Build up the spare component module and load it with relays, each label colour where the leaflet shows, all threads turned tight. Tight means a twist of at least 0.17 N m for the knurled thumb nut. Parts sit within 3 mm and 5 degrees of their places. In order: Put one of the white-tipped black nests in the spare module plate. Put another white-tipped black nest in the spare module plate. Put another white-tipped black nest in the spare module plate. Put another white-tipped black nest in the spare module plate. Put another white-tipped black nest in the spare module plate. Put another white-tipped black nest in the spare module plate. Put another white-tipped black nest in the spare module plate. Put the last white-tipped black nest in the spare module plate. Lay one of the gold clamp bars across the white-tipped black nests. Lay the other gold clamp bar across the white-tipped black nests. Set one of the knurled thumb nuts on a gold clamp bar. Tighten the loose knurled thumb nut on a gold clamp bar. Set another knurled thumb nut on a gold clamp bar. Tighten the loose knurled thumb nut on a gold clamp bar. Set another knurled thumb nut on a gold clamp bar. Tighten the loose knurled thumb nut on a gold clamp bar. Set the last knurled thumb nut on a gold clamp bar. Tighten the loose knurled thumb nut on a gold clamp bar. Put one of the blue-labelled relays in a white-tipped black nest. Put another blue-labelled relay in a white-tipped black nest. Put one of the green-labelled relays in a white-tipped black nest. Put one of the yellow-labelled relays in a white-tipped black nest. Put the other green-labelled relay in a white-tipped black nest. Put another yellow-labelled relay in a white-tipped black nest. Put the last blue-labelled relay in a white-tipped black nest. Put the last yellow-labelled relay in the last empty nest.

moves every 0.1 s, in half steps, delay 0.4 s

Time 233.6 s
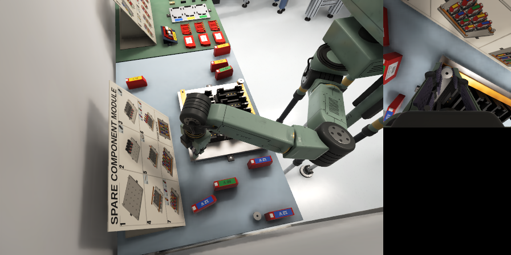C561 R498666318500600501443499582022e585624303

hold
hold
hold
R499500502500492500500
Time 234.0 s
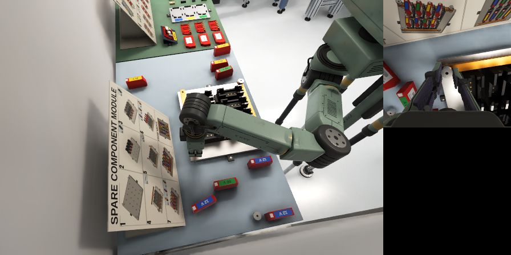C561 R498666318500600501501499600022e584627303

R499500502500452500500
R500500500500410500500
R500500500500390500500
R500500500500386500500
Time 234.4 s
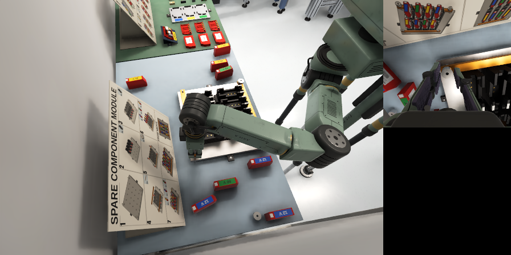C561 R497666318500600501501499600029e584627303

R500500500500388500500
R500500500502388501500
R501500498502388501500
R501498498502390501500
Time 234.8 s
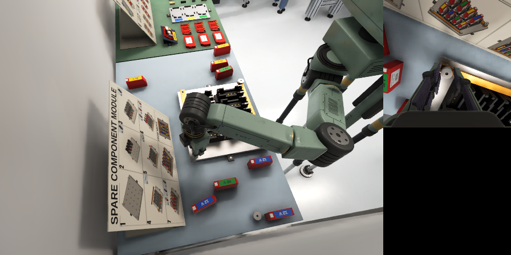C561 R497666318499600500439499579029e584625303

R500500500501388498500
R500500500500394500500e506472508
R500500500500436500500
R500498500502480501500
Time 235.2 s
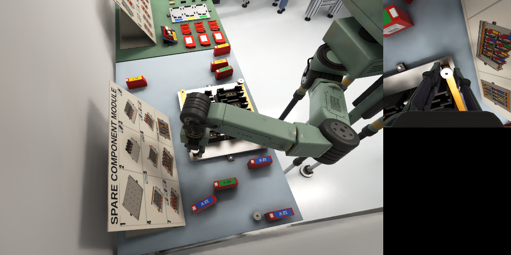C561 R497666318499600500400499506029e586621304

hold
R500500500500500500500
hold
R500500500500500500490
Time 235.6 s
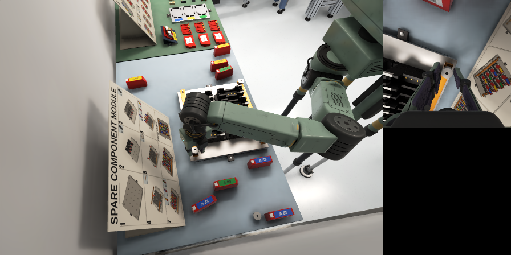C561 R497665318499600500415499448029e587616305

hold
hold
hold
R500500500500508500500
R500500500500548500500
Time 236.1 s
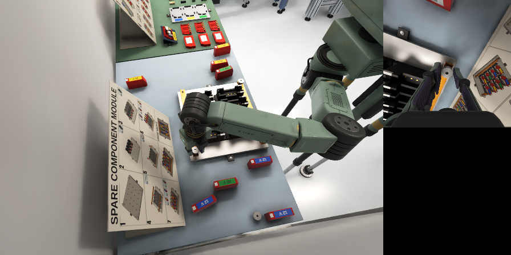C561 R497665318499600501415500447025e587617305

R500500500498590501500
R500500500499606502500
R498500499500612500500
R498500499500614500500
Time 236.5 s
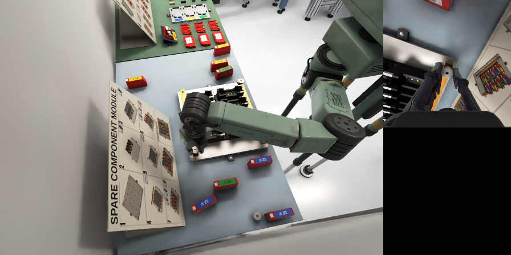C561 R497665318499600501411500454023e587617305

R498500499499612502500
R500500500499614502500
R500500500499614502500
R499500502498612501500
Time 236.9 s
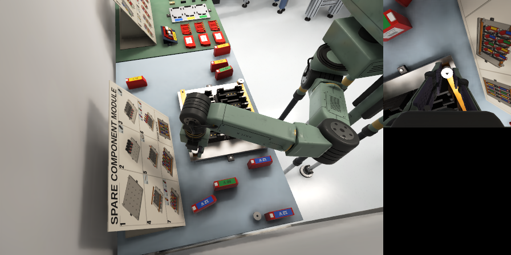C561 R498665318500600501403499522023e585621304

R498500501498602499500
R498502499500564500500
R500502500500524500510
R500500500500504500507
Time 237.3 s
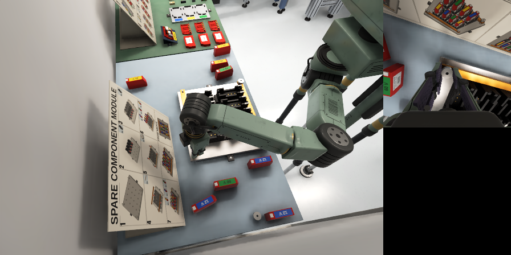C561 R498666318499600501463499593023e585626303

hold
R500500500
R500500500499492502500
R500500500500452500500
